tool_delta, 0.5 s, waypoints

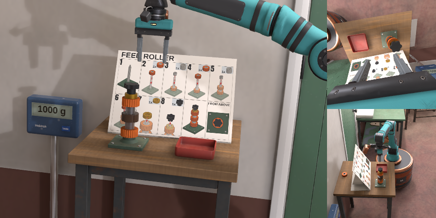R -20 245 1610, 0 100 0, -100 0 8, 66. Base. Camera 528, 2 24 97, 100 -6 0

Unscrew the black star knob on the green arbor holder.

R503559529500499576500 B500500500
